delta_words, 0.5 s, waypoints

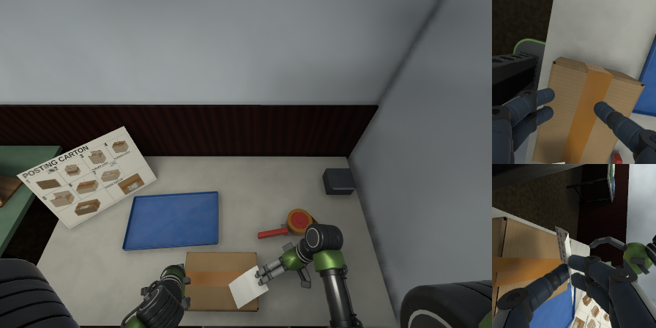R 47 777 122, -83 41 -38, -37 -91 -17, 0, tips 0 -11 146, 12 2 146, -12 2 146. L -193 814 97, 0 100 0, -17 0 99, 45, tips 0 32 146, 12 -30 147, -12 -31 147. Base. Head 0 55. Camera 1018, 0 82 57, 100 0 0

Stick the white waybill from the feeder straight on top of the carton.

R left 27 down 4 near 2 tipnear 24 cw 22 tipleft 3t500509497i500493497m500494498 L left 13 close 1t500500500i500500500m500500500 B500500500 E500500
